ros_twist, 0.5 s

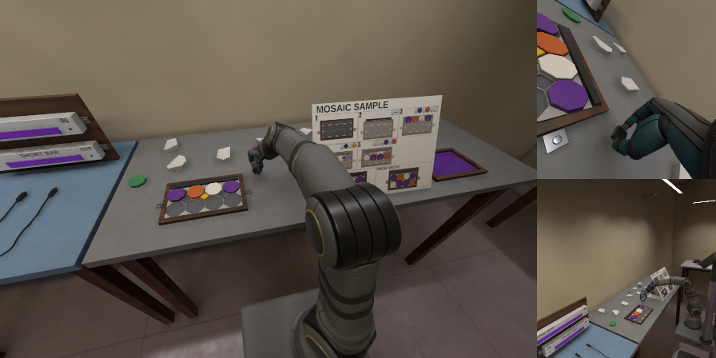R 534 76 894, 3 1 -100, 92 39 4, 7, tips 13 25 104, 13 53 105, 6 37 56. Base. Head -12 44. Camera 20 142 1345, 70 -15 -69, -21 -98 0

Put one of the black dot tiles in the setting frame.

twist: {linear: {x: -0.095, y: 0.181, z: -0.003}, angular: {x: 0.15, y: -0.22, z: 0.53}}
gripper: {position: 0.000}
thumb: {thumb_x: 0.000, thumb_y: 0.000, thumb_z: 0.000}
index: {index_x: 0.000, index_y: 0.000, index_z: 0.000}
middle: {middle_x: 0.000, middle_y: 0.000, middle_z: -0.006}
cmd_vel: {linear: {x: 0.000, y: 0.000}, angular: {z: 0.000}}
head: {pan: 0.00, tilt: 0.00}
